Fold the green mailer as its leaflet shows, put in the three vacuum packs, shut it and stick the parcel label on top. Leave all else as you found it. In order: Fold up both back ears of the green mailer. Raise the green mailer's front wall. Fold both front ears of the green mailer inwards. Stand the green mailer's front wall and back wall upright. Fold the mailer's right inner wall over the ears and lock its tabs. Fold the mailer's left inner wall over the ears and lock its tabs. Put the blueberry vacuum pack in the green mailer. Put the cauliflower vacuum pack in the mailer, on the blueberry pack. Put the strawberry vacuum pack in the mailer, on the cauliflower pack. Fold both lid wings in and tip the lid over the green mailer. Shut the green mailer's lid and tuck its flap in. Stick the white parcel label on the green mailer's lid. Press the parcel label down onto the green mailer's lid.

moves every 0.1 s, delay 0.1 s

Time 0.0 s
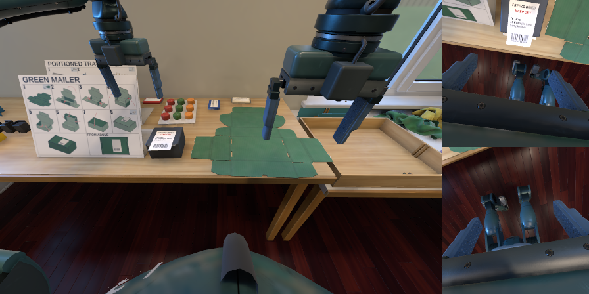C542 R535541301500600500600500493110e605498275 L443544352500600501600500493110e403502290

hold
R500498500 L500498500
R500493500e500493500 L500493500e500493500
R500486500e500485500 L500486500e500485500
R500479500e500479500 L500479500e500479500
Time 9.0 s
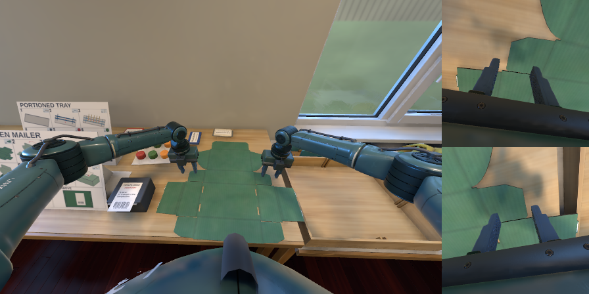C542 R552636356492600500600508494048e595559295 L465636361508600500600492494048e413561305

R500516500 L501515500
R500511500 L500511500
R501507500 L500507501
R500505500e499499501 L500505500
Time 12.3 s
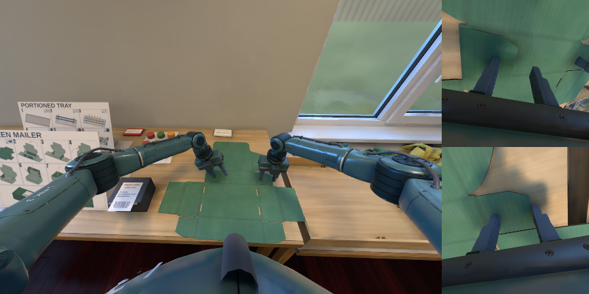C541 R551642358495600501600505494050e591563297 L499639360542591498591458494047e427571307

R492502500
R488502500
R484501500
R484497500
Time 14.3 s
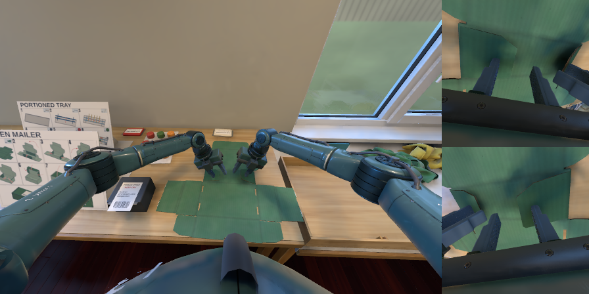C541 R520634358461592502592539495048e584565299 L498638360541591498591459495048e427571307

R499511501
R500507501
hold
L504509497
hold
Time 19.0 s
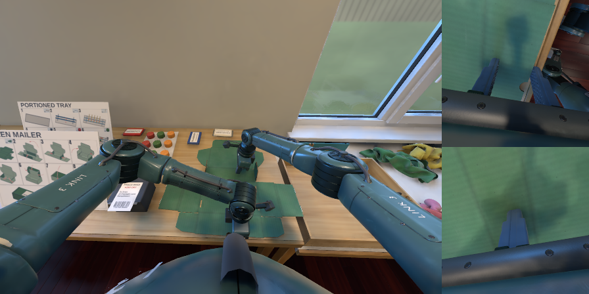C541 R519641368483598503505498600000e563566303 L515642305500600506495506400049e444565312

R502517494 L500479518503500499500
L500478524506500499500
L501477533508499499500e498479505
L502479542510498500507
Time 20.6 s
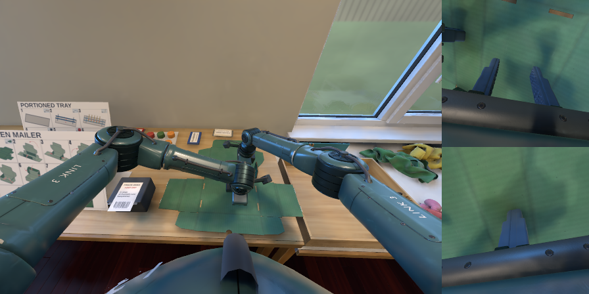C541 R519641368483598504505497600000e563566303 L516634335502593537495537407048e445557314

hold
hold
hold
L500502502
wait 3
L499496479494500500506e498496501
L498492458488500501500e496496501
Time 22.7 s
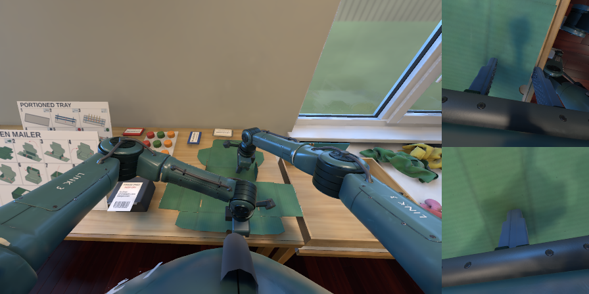C541 R519641368483598504505497600000e564566303 L515640306501600508495508400054e444563312

L501484517502500500500
L501482522504499500500
L501482529507499500500
L501484535509499499500e499482504
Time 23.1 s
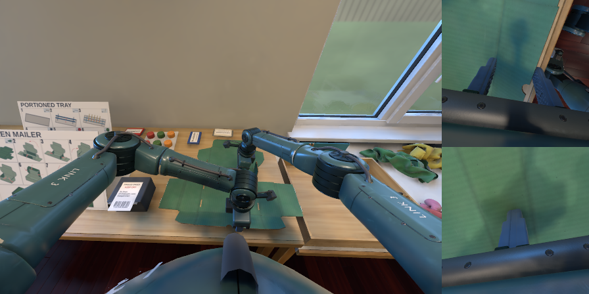C541 R519641368483598504505497600000e564566303 L515633310501600508494508400057e443560313

L501489539510499499500e500485503
L502494538509500500500
L502502537509500500500
L503507536510500499500
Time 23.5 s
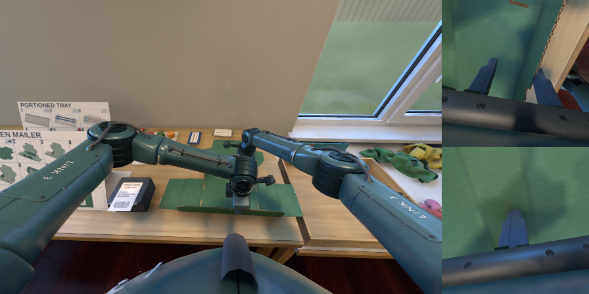C541 R519641368483598504505497600000e564566303 L516628323501598519495519402055e443555314

L502510529510500499500
L502510521509500499500
L501511514508500500500
L501511509508500500500
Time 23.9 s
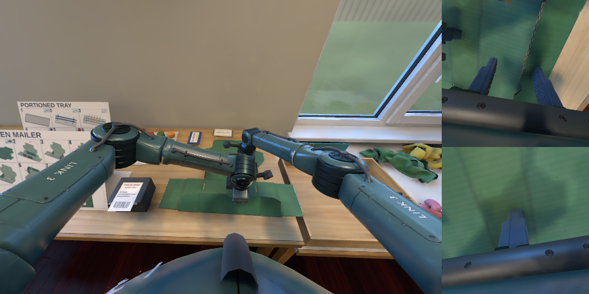C541 R519641368483598504505497600000e564566303 L516631334502595530495530405055e444556314

L501508507
hold
L500508506
hold
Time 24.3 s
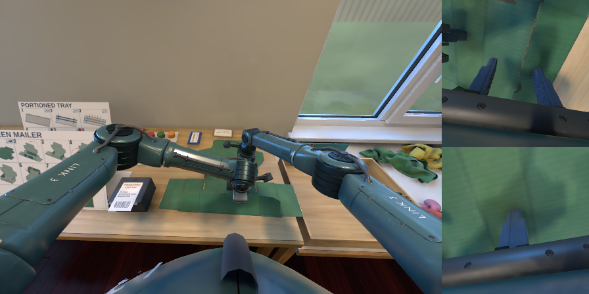C541 R519641368483598504505496600000e564566303 L516632335502593536495536407055e445556314

L500506505501499499493
L500497499498499500500
L500485492493500500500
L499481484489500500500
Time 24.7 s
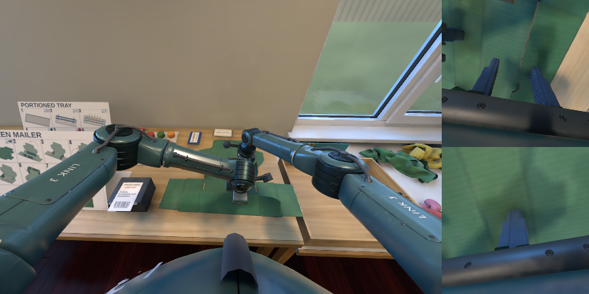C541 R519641368483598504505497600000e564566303 L516632334501594534495534406048e445556314

R501516493 L498484478487500500500e496489502
R501513495 L498488476487500501500e496494501
R500506498 L497489477488500501500e496495501
R500489499498500500500 L480489484491500501503e480494500
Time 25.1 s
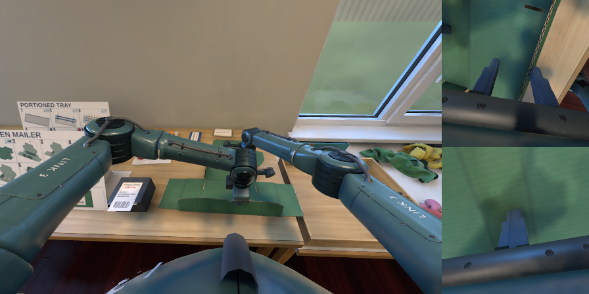C541 R519641368483598503505497600000e563566303 L516624325501598518495518402048e442552315

R500469499498502500540 L460486494495500500500
R505453493497517499500 L452486500497493500500
R510454482494535498540 L454489502497484500500
R517463472493546498540e546475495 L465494503497470500500
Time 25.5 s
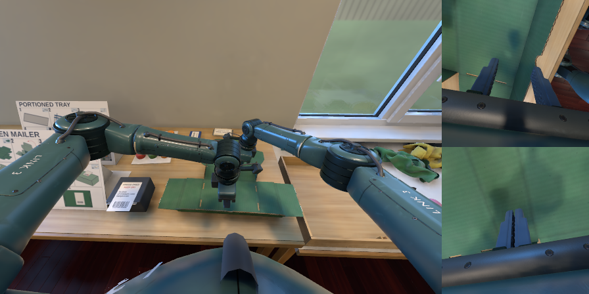C542 R520630366484599502514501599007e569560303 L503619321501600509499509400051e429549313

R518473465494548497534 L474496504497457499500
R519483458495548496500 L478498504497449498500
R519490453495548496500 L478499505497447499500
R520494451495548496500 L479499505498447499500e481503492
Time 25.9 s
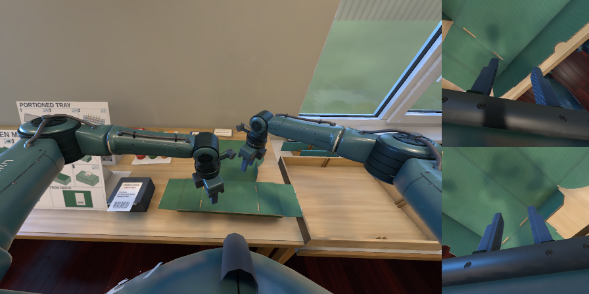C542 R527618352490599503572505569043e588552300 L490617322499600505552504415051e417550309

R520495450496548496500 L479499504498448499500e482500492
R521495452496548496500 L480499503498448499500e481501491
R522496456496549496500 L480500502498448499500e481503490
R521498466500549495500 L479501501501448501500e484502491
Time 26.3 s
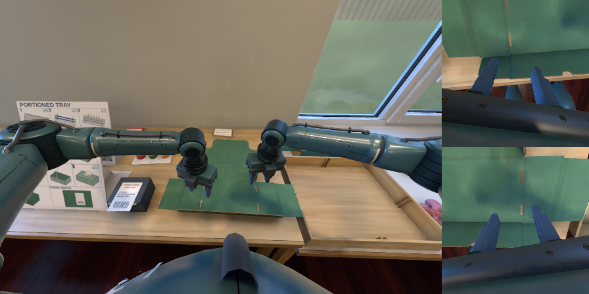C542 R536615332497600503600503508050e602550293 L481616324499600502596501473051e409551306

R520501475504549493500 L477501500504448503500
R520501483506549492500 L476502498507448506500
R520503486507549491500e505501496 L475503496508449507500
R519503489507549491500e502499499 L477504494509449508500
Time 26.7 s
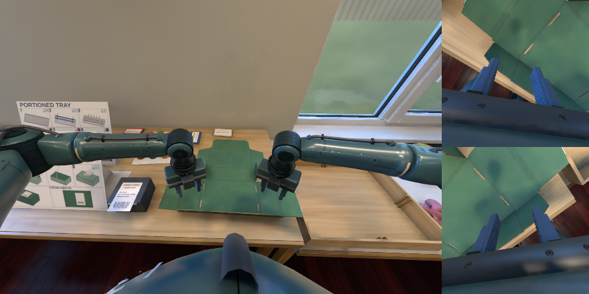C542 R544615321508600506581497441050e608550288 L472616323494600505589503546051e403552302

R517504489507549492500 L479504492509448508500
R515508485506549493500 L483508487506448507500
R512512480504547494500 L486512482504450505500e501511498
R507509485502532497500 L491509486502467503500
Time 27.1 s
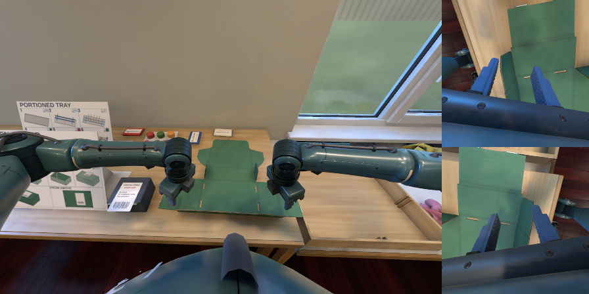C542 R552617315523597504523499403050e609552288 L463618320478597506534502594051e402555301

R502504493501513499500 L496504493501486502500
hold
hold
hold
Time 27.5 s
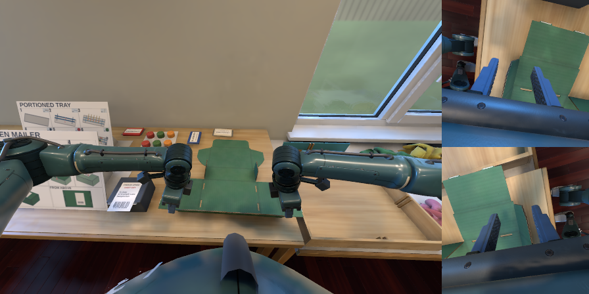C542 R553619311526597499495500400050e609554287 L461621316474597501504500600051e402557301

hold
hold
L500499500
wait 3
R500511500500501500500 L499511500500501500500
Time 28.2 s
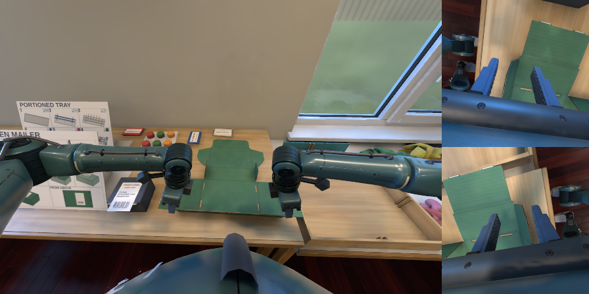C542 R553619312526597499495500400050e609554287 L461620316474597501505500600051e402556301

R499521499500501500460 L498521501500501500460
R499525500499501500460 L499525501500501500460
R500521501500500500460 L500522502500500499460
R501514502500500500465e498502501 L500514502500500499461
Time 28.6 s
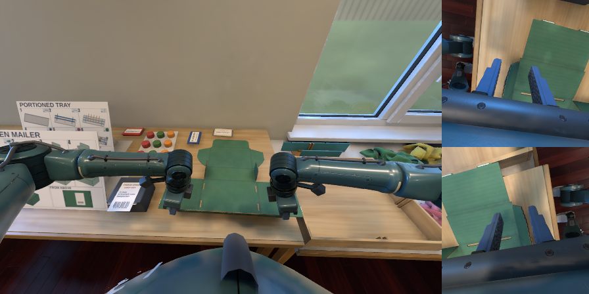C542 R553626311526597498494500400035e608558287 L460627316474597502506500600039e403559300

R500506502 L500506503500500500500
R500501504 L501501503
R500501504 L501501503
R500501503 L501501504
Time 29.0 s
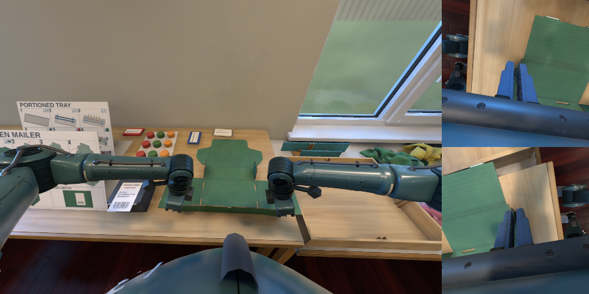C542 R553629313526597498494500400004e607558287 L460631317474597501506500600005e404561300

R500503503500498500500 L501502505500502500500
R500503509500490500500 L502502510500510500500
R500503515499480500500 L503502516500520500500
R497503522499467501500 L507502522500533500500e505491506
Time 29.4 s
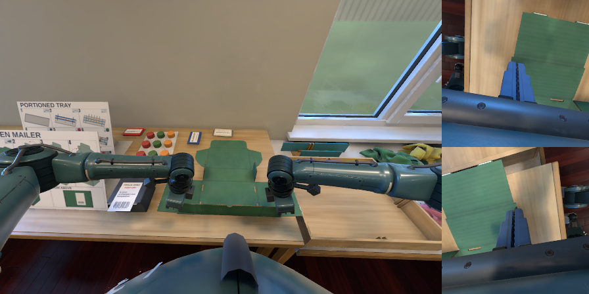C541 R553629315526596500499500400002e607558288 L461631320474597503511500599002e404561301

R494503526500458501500 L512502526501543499500e504489506
R488502528501451501500 L518501526502550499500e506491506
R483502527501448500500 L523501524502553499500e507492506
R478502523501446500500 L528501520502555499500e509491507
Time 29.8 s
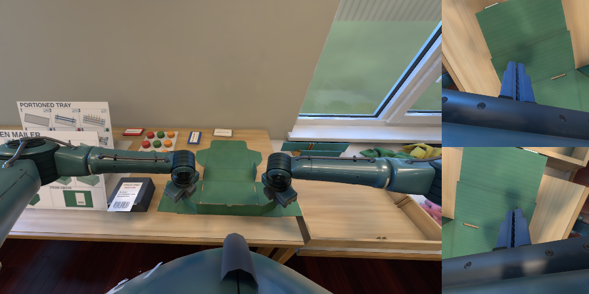C541 R551629324522597513553499415002e605555290 L465631329480597515563501578002e406557303

R474502519501445500500 L532500515502556499500e509490507
R470502513501444500500 L534500508502556499500
R468502507500444500500e493494506 L534500502502556499500
R468502500500444500500e495492505 L533500495501556499500
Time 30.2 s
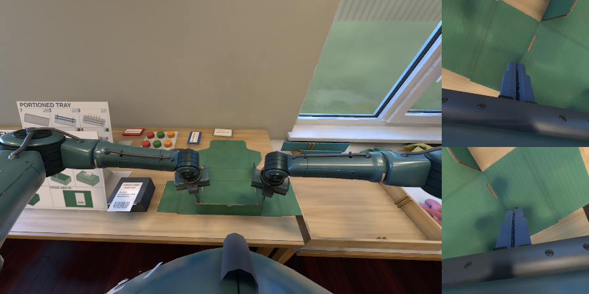C541 R540629332506597525597500477002e603552292 L477631335497597525600500509002e409553305

R468502494500444501500e494493505 L532500489501556499500
R470502487500444501500e495494504 L528500482501556499500
R472502482500445500500e493495505 L524500478501555499500
R478502480500451500500e495495504 L517500477501549499500
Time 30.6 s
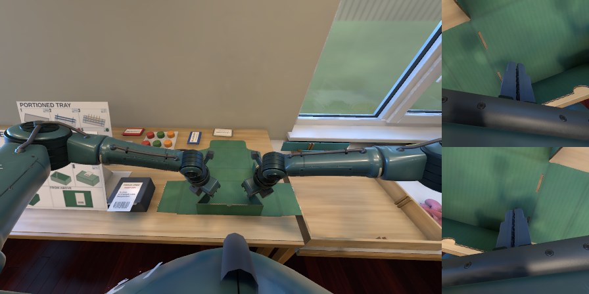C541 R528629330486597522584500554002e601549294 L490631331516597519576500435002e412550307

R484502480500458500500e496496503 L511500479501541499500
R490502484500470500500 L506500485501530499500
R494502489499480499500 L503500490500520499500
R497503494499490499500 L501500496500510499500
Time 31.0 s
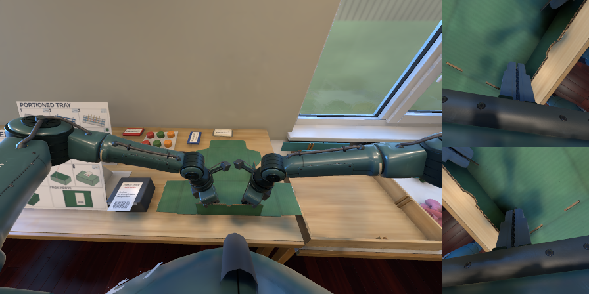C541 R521629322475596511540500592002e600547295 L495631323525597507526500403002e414548308

hold
R500503500500499499500 L501500500
hold
R500503500
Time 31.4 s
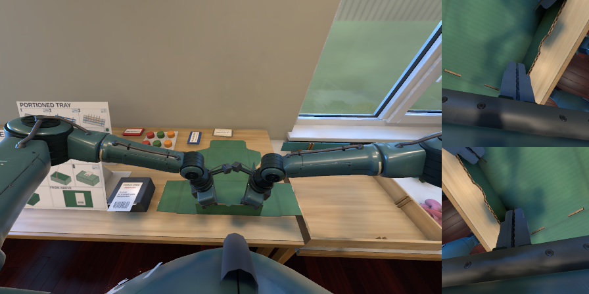C541 R520629321474596508531500595002e600547295 L495631322525597504518500402002e413548308

R500503501500503499514 L500500502500498500514
R504503509500517499500 L498500510500484500500
R510502518500534499500 L494500519500467500500
R517497522500546499500e502501498 L487498524500454500500e495502498
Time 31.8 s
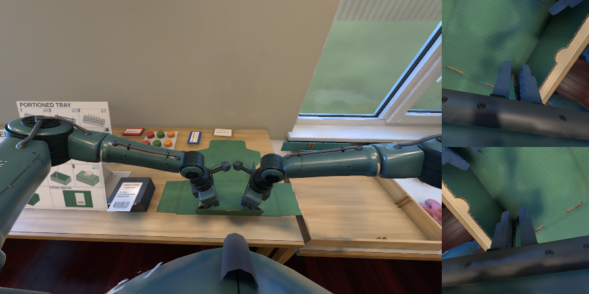C542 R521630323477597512546500589016e600547295 L495631324524597508532500405016e413548308

R522492521500551499500e504498498 L482493525500449500500e494500497
R524481517500549500500e507493496 L479482521500451500500e493496497
R521472511500540499540 L479473518500456500528e491490497
R506473499498510495540 L484474525502464499500e495489499
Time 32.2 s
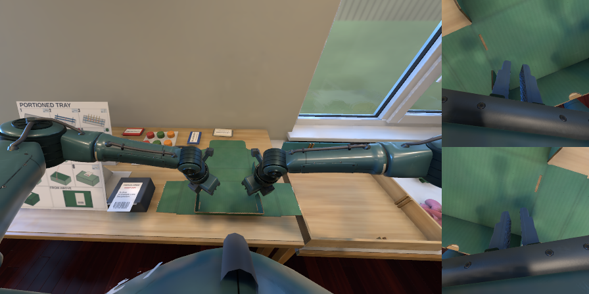C542 R530625331490597523592500540016e601547294 L487626333514596522585500448016e411549307

R491482487495478491540 L489482534504472499500
R483488482493461489540 L493489539506477499500
R482490483493457489540 L495493540507480498500
R482494484493457491540 L498499540510488498500
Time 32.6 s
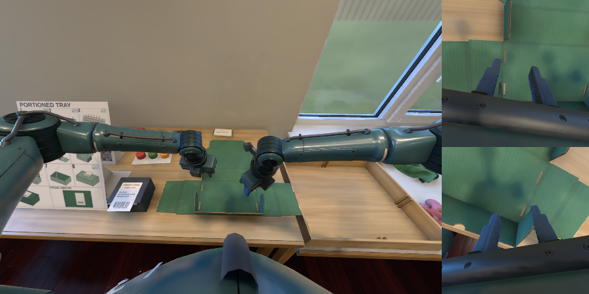C542 R527617326497599515576492565051e598541296 L483618347505594533599500485044e411546307

R482499487492457493540e480494510 L500504541513495499500e508504503
R483507489491456496540e480500509 L501507541515499499500e509507503
R485511492491459498537e482506508 L502509538515501499500e508510502
R490510495494474499500e489507505 L502507524510501499500e505508501
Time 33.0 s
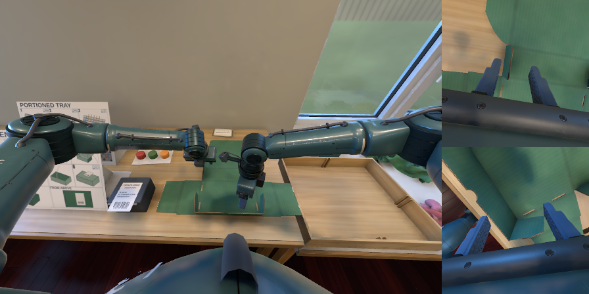C542 R520618321500600503523497597087e590539300 L482620364503587549600500494044e415548309

R496504499498490500500
hold
L500500499
R500503500500500500500
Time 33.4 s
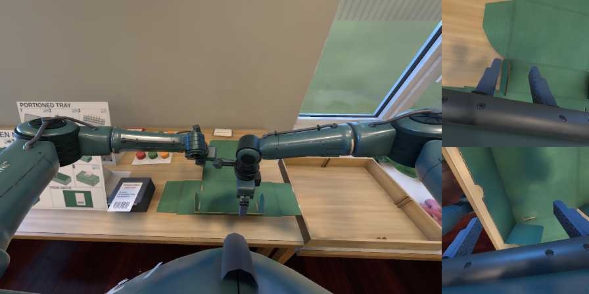C541 R518620320500600500507500600110e587541302 L483621368504584555600500493044e416550309

R497518500501497500500
R495535500501495500500
R496543500500496500500
R499541500 L499502500
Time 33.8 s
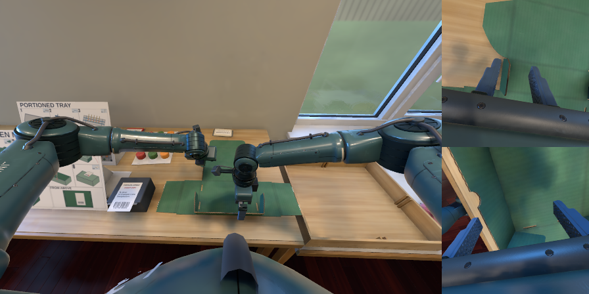C542 R517629320500600500503500600110e585545302 L483621368504584555600500493044e416550309

R500532499e494516500 L492512501500497500500
R500524499e495511500 L486523502500495500500
R501519498e496508500 L488526504500496500500
R502516497500500500496e498508499 L495522505500498500496
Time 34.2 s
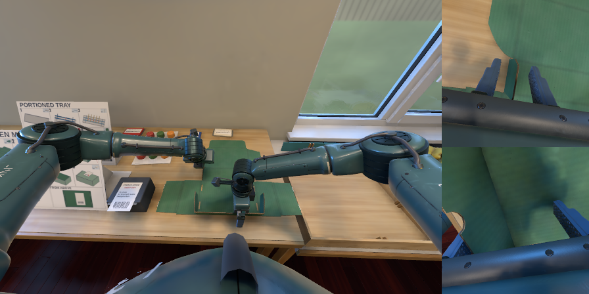C542 R517641320500600500502500600110e582552302 L479627369502584555600500497044e416552308

R502511500e499506499 L500516505
R502510502498500500496 L501512504
R502510504498500500496 L501506503500500500496
R502510506498500500496 L500503501
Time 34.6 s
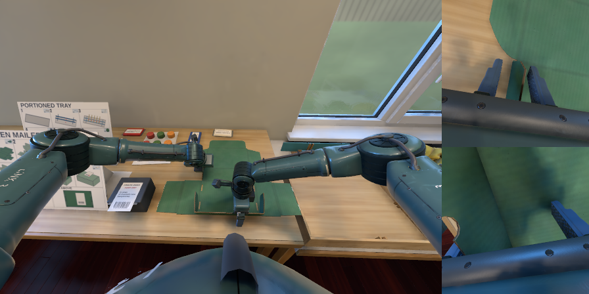C541 R517643321500600502502498600103e582554303 L479633371501584555600500498036e418556309

R502510508497500500496 L500501501499500500496
R502510509497500499496
R502510507497500499496 L500501502500500500496
R502510503498500500496
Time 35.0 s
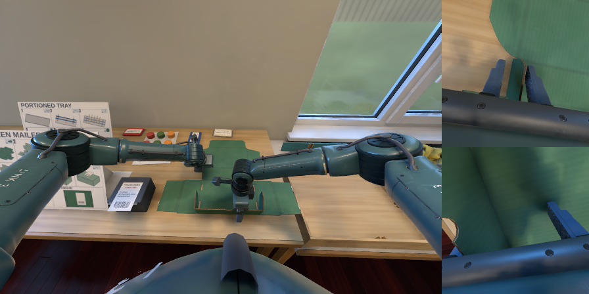C541 R517643324500600503502497600091e581554303 L479633371501584554600500498028e418557309

R502510501497500500496 L500501501500500500496
R502510500497500500496
R502510499497500500496 L500501501499500500496
R502510498497500500496
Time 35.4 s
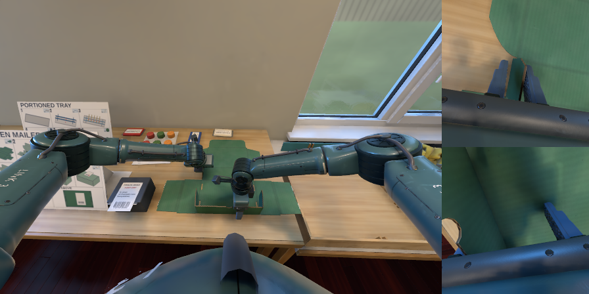C541 R517642325500600503502497600084e581554303 L479633370501584555600500498020e418557309

R502510497 L500501501500500500496
R502510496497500500496 L500500501
L500500501500500500496
R502510495497500499496
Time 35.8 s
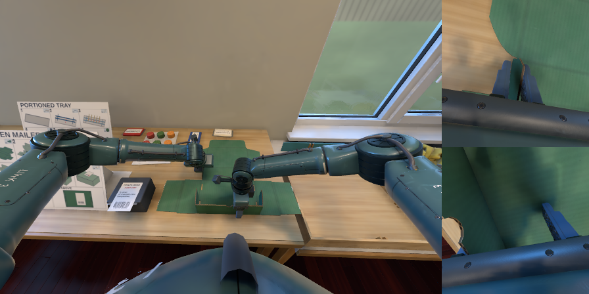C541 R517642325499600503502497600079e581554303 L479633370501584555600500498012e418557309

L500501501500500500497
R502510495496500500497
L500501500500500500497
hold
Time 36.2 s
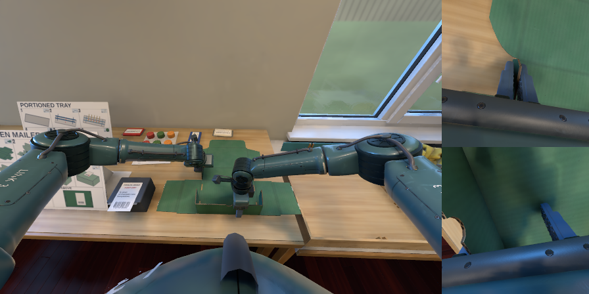C541 R517642326499600503502497600075e581554303 L478633371501584555600500498004e418557309

hold
hold
L502500500500501500497
hold
hold
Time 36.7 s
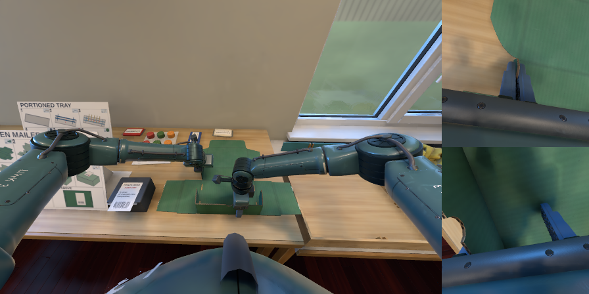C541 R517642325499600503502497600075e581554303 L478633371501584555600500498002e418557309

L502500500499501499506
L502498496
L502493489
L501489480
